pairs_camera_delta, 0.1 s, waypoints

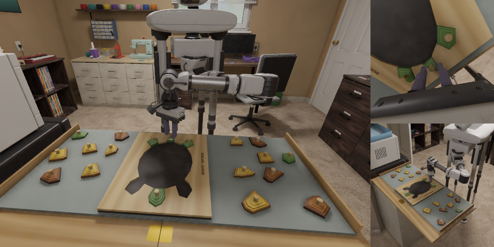R -60 40 749, -2 87 49, -83 -28 48, 29. Base. Camera 449, 1 -88 -48

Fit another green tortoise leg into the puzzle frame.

position x=-1 y=-10 z=-5 rotation rx=+0.1 ry=+0.1 rz=+0.2 | base forward=+0 left=+0 turn_left=+0.0
